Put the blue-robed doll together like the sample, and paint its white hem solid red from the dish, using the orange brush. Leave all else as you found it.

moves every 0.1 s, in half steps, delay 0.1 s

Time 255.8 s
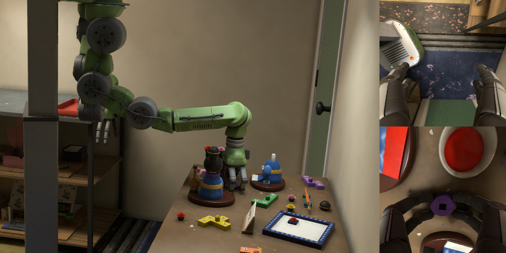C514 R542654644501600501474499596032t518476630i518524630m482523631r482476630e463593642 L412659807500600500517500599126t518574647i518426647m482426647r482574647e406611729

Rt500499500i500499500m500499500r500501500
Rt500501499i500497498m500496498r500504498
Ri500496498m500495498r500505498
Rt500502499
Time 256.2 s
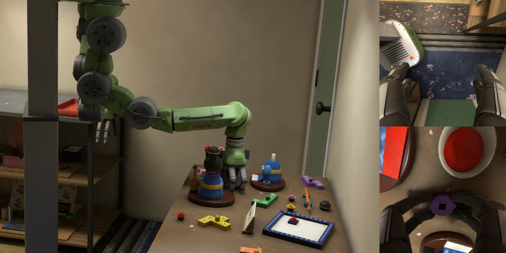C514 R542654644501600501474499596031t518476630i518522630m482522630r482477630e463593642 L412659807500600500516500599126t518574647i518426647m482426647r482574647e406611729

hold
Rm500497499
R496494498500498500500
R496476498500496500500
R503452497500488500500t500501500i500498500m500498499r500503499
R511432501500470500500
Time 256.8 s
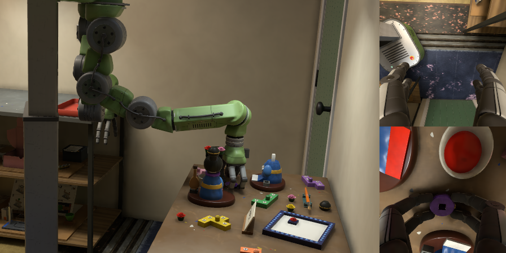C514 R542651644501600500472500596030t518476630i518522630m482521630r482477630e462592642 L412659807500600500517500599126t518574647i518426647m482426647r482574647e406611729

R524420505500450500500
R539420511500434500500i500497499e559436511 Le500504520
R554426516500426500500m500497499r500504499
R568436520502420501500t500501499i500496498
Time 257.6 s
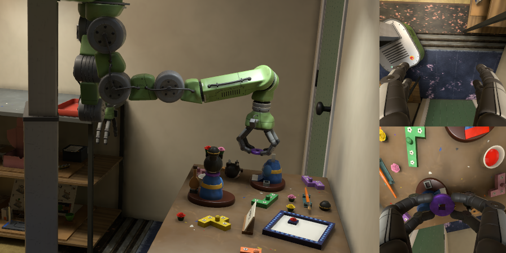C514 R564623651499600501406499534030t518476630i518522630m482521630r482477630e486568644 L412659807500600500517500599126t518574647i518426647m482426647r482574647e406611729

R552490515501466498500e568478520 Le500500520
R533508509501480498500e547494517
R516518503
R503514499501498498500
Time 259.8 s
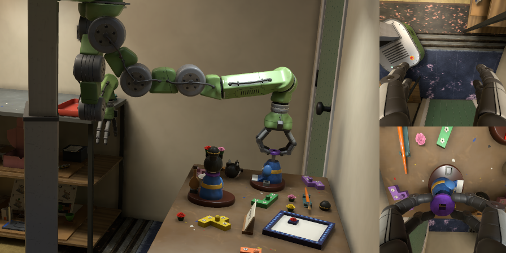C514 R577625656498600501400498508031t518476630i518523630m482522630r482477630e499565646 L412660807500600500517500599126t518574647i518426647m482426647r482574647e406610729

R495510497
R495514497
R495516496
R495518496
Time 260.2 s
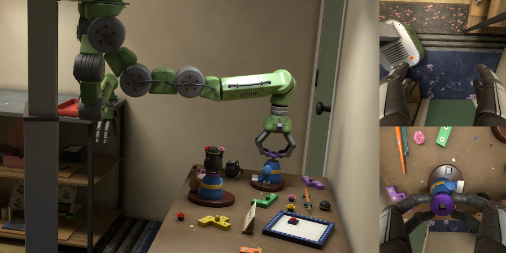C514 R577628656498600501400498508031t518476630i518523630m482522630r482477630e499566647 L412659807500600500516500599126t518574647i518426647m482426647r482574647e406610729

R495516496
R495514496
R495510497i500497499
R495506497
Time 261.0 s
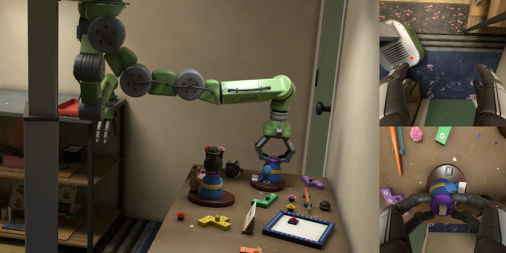C514 R577632656498600501400498508031t518476630i518523630m482522630r482477630e499568646 L412659807500600500517500599126t518574647i518426647m482426647r482574647e406610729

Rt500489511i500510511m500511511r500490511
Rt500473516i500530517m500531517r500470517
Rt500463514i500540514m500540514r500461514
R497500497t500467506i500535506m500535506r500466506
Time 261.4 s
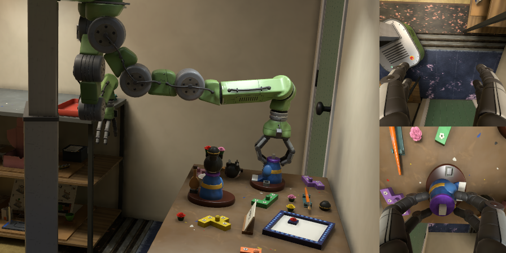C514 R577632656498600501400497508057t518463641i518535642m482535642r482464642e499568646 L412659807500600500517500599126t518574647i518426647m482426647r482574647e406610729

Ri500519500m500519500r500481500
Rt500489498i500511498m500511498r500488498
hold
Ri500504499
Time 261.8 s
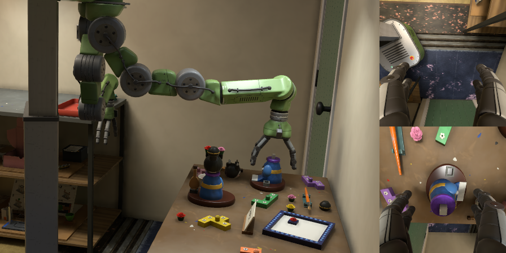C514 R577632656498600501400497508125t518429647i518570648m482570648r482430647e499568646 L412659807500600500517500599126t518574647i518426647m482426647r482574647e406610729

hold
R495488497500502500500t500510500i500494500m500495500r500506500
R495464497500508500500t500513500i500488500m500489500r500512500
R499440497500520500500t500511500i500489500m500489500r500512500
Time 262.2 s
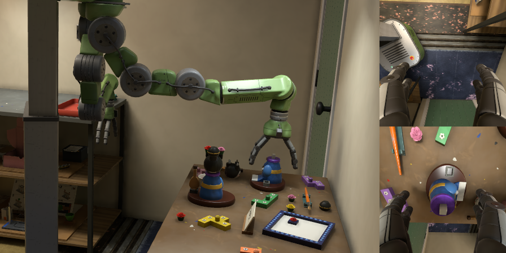C514 R577631656498600501400497508126t518429647i518572647m482572647r482428647e499567646 L412659807500600500517500599126t518574647i518426647m482426647r482574647e406610729

R505424498498538499500t500507500i500489500m500490500r500511500
R508422502499546497500t500505500i500489500m500490500r500511500
R504438506499544497500t500505500i500489500m500490500r500511500
R490464517500544500500t500506500i500489500m500490500r500511500
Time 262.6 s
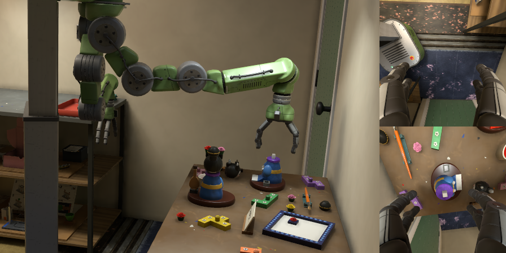C514 R579616656499600501405499532098t518442647i518556647m482557647r482444647e501561647 L412659807500600500516500599126t518574647i518426647m482426647r482574647e406610729

R472488533500548500500t500507500i500489500m500490500r500511500
R451512548498562499500t500507500i500489500m500489500r500511500
R433530560496580498500t500508500i500489500m500489500r500511500
R426546565496588498500t500508500i500488500m500489500r500512500
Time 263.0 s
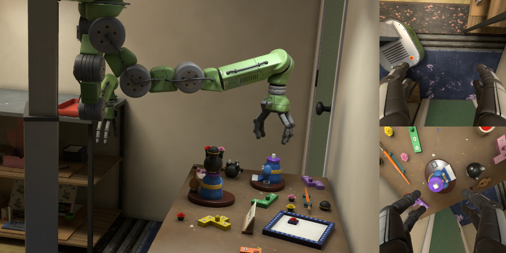C514 R574612664501600500425500566076t518450647i518543647m482545647r482457647e497564650 L412659807500600500517500599126t518574647i518426647m482426647r482574647e406610729

R430558567498590499500t500509500i500488500m500488500r500512500
R440566565497584501500t500508500i500487500m500488500r500512500
R454572558497570501500t500511500i500487500m500487500r500513500
R467566549499550502500t500512500i500494500m500487500r500507500
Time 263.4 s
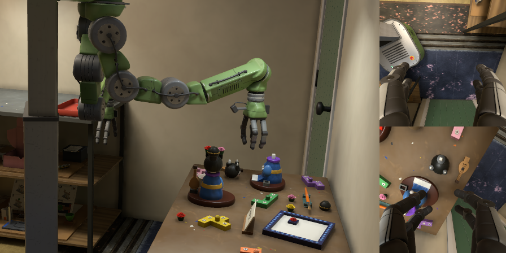C514 R560623678501600497480503598051t518461647i518528647m482531647r482471647e486579657 L412659807500600500517500599126t518574647i518426647m482426647r482574647e406610729

R480552535502530501500t500512500i500494500m500493500r500506500e502516525
R489532519502514501500t500513500m500495500r500504500
R491514505t500503499i500493498m500493498r500507498
R495502497t500509497i500483494m500483494r500516494
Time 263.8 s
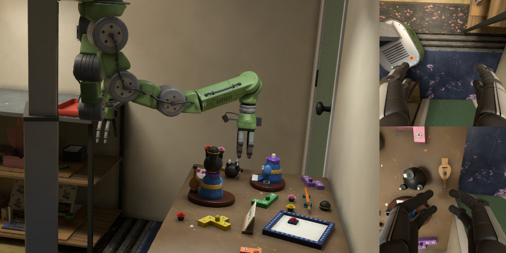C514 R555635687499600496506504600027t518477647i518520647m482520647r482480647e483585660 L412659807500600500517500599126t518574647i518426647m482426647r482574647e406610729

Rt500501500i500499500m500499500r500501500
Rt500507499i500494498m500494498r500506498
Rt500500502i500508503m500508503r500492503
Rt500500501
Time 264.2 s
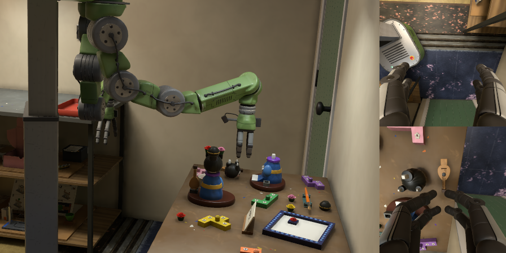C514 R555635687499600496507504600014t518482646i518512645m482511645r482488645e483585660 L412659807500600500516500599126t518574647i518426647m482426647r482574647e406610729

R499500497m500507502
hold
Ri500501500
R496500494
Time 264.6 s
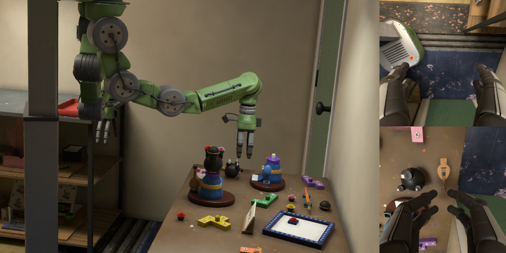C514 R556635687499600496506504600019t518482647i518517647m482518647r482482647e483585660 L412659807500600500516500599126t518574647i518426647m482426647r482574647e406610729

hold
R497502497
R499518497496502498500
R499538497494504499500
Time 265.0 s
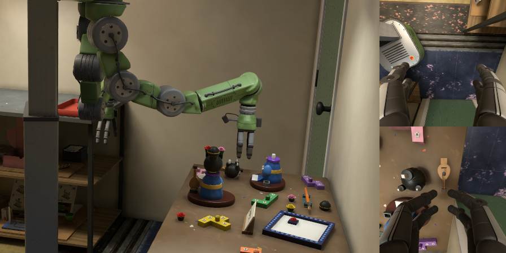C514 R556635687499600496507504600019t518482647i518518647m482518647r482482647e483585660 L412659807500600500517500599126t518574647i518426647m482426647r482574647e406610729

R499550497496504500500
R499554497498502499500
R497546497
R495532496
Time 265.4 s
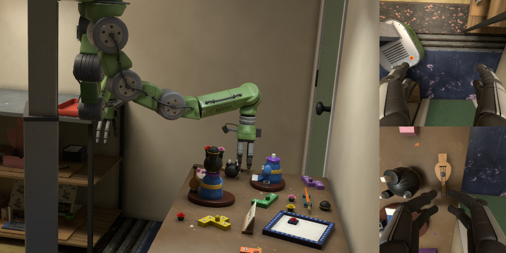C514 R556646687499600493509507599019t518482647i518518647m482518647r482482647e483588661 L412659807500600500517500599126t518574647i518426647m482426647r482574647e406610729

R497514497
R497504497
R495502496
hold
Rt500503500i500497500m500497500r500503500
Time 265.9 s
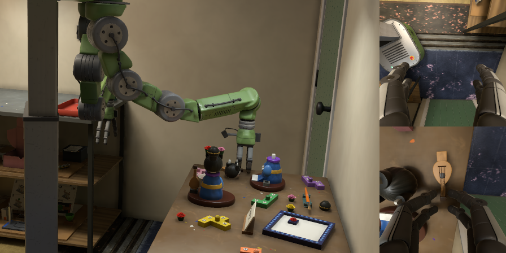C514 R556649687500600493509507599019t518482647i518517647m482518647r482482647e483590661 L412659807500600500516500599126t518574647i518426647m482426647r482574647e406610729

Rt500505500i500495500m500494500r500505500
Rt500505500i500495500r500506500
Rt500505500i500495500m500494500r500506500
Rt500505500i500495500m500494500r500506500
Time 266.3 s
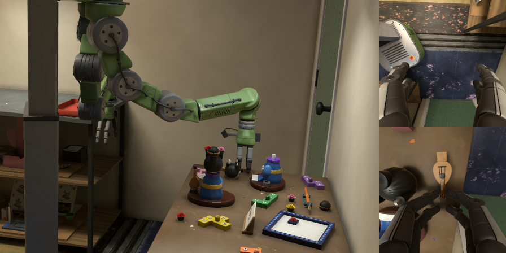C514 R556649687500600493509507599010t518488647i518513647m482513647r482487647e483590661 L412659807500600500517500599126t518574647i518426647m482426647r482574647e406610729

Rt500505500i500495500m500494500r500506500
Rt500500499i500500499m500494500r500506500
Rt500504498i500495498m500497498r500503498
Rt500506497i500491496m500494496r500506496
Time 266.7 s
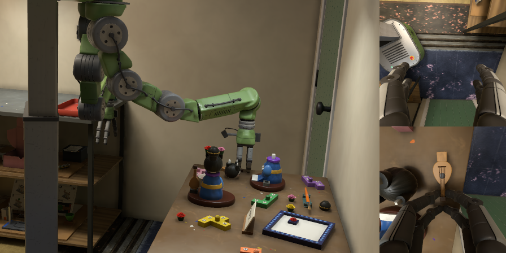C514 R556649687500600493509507599007t518489647i518512647m482507647r482493647e483590661 L412659807500600500517500599126t518574647i518426647m482426647r482574647e406610729

hold
Ri500492497m500495498
Rr500505498
hold
Rm500496498r500504498
R497498497t500504499i500494498m500497499r500503499
R497494497i500495499m500498499r500502499
Rt500503499i500496499r500501500
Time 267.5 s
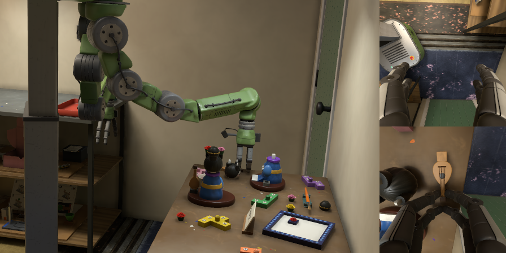C514 R556649687500600493509507599005t518490647i518511647m482506646r482493646e483590661 L412659807500600500517500599126t518574647i518426647m482426647r482574647e406610729

Rm500499500
hold
Rt500502499
Rt500501500i500500499
hold
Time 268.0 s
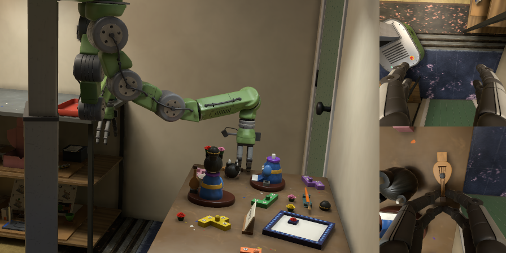C514 R556648687500600493509507599006t518490647i518512647m482507646r482493646e483589661 L412659807500600500517500599126t518574647i518426647m482426647r482574647e406610729

hold
R496500498i500499500m500499499r500501499
hold
R497500497
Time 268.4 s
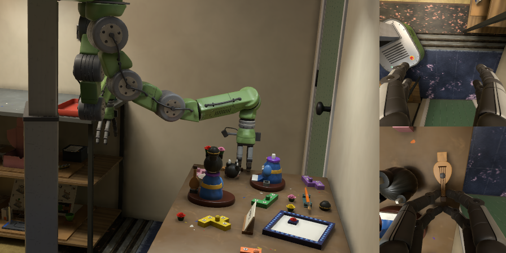C514 R556648687500600493509507599008t518490647i518513647m482507646r482493646e483589661 L412659807500600500517500599126t518574647i518426647m482426647r482574647e406610729

hold
hold
hold
hold
R495484497
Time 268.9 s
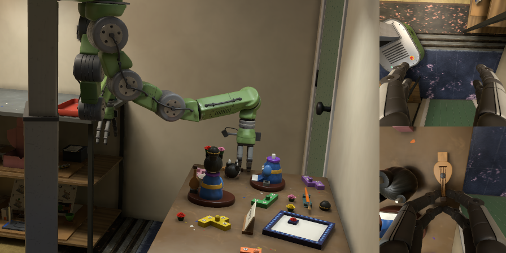C514 R556648687500600493509507599008t518490647i518513647m482507646r482493646e483589661 L412659807500600500517500599126t518574647i518426647m482426647r482574647e406610729

R490468498
R478452499
R467444500
R458444501
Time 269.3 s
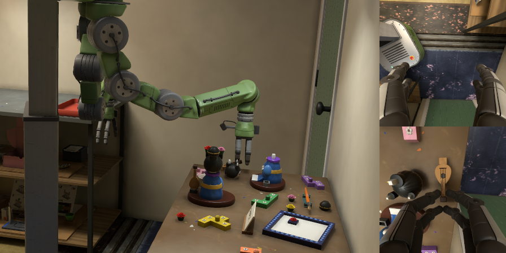C514 R554640688500600493509507599008t518490647i518513647m482507646r482493646e481588661 L412659807500600500517500599126t518574647i518426647m482426647r482574647e406610729

R453450501
R456454500
R462460500
R477476498
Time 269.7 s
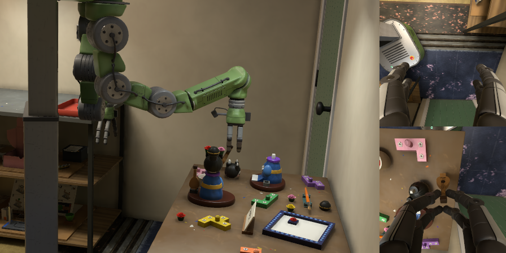C514 R546630688501600493509507599008t518490647i518513647m482507646r482493646e475587660 L412659807500600500516500599126t518574647i518426647m482426647r482574647e406610729

hold
hold
hold
R499480493m500499501r500501501
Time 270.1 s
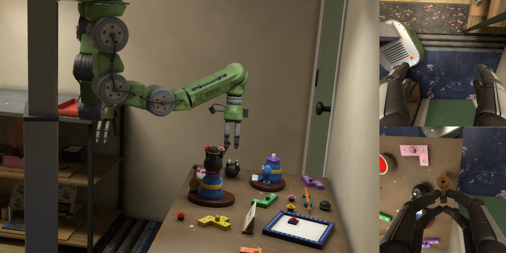C514 R544627689500600493509507599008t518490647i518513647m482507646r482493646e474585660 L412659807500600500517500599126t518574647i518426647m482426647r482574647e406610729

R503460488503502499500t500503499i500496499m500499500r500501500e518466508 Le500504520
R521452474507502499500t500507497i500491496m500494497r500506497e528456502 Le500506520
R540454457510502498500t500507497i500490496m500493496r500507496
R558460441512504497500t500507497i500490496m500493497r500507497
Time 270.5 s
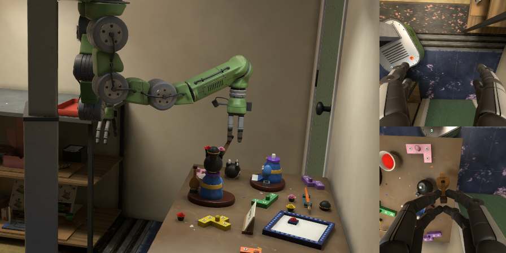C514 R547619685500600496510504599005t518491647i518512647m482506646r482494646e475580659 L412659807500600500517500599126t518574647i518426647m482426647r482574647e406610729

R566468429515504496500
R564478417518504495500
R557484410520504494500
R544490404519504493500
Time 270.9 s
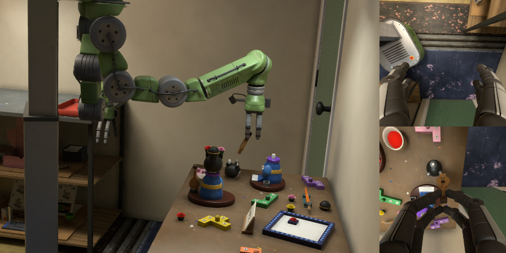C514 R562613670503600508513492599005t518492647i518512647m482506646r482494646e485575652 L412659807500600500517500599126t518574647i518426647m482426647r482574647e406610729

R533496399519504493500
R528506396518504495500
R529516399516504494500
R533532414511504494500
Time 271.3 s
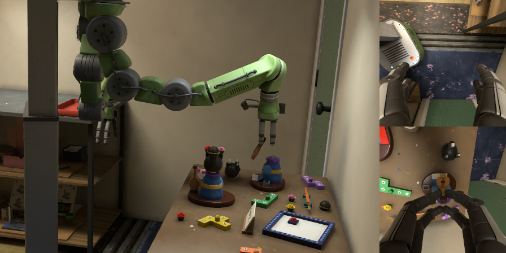C514 R570613649507597522515477596005t518492647i518512647m482506646r482494646e490576639 L412659807500600500516500599126t518574647i518426647m482426647r482574647e406610729

R534542432508504497500
R530542454503502497500
R521534472
R509520489
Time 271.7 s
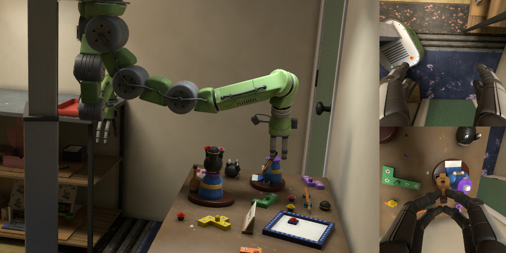C514 R578621637510596527516472595005t518492647i518512647m482506646r482494646e495576631 L412659807500600500517500599126t518574647i518426647m482426647r482574647e406610729

hold
hold
hold
hold
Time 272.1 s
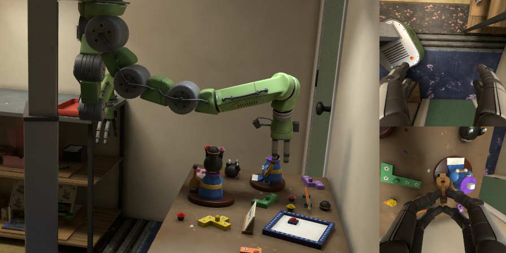C514 R578622636510596526516472595005t518492647i518512647m482506646r482494646e496576630 L412659807500600500516500599126t518574647i518426647m482426647r482574647e406610729

hold
R496506498500502500500
R496512498500506500500
R496514498497506501500
R496514498497506501500
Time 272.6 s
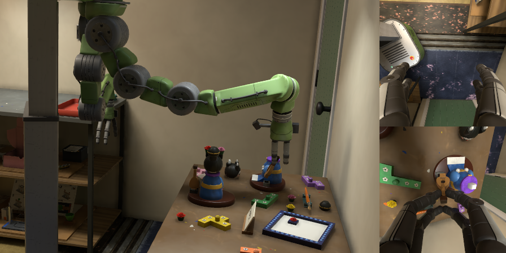C514 R579624636511596526519473594005t518492647i518512647m482506646r482494646e495577630 L412659807500600500517500599126t518574647i518426647m482426647r482574647e406610729

R496514498
R497514497
R498512495
R501510494
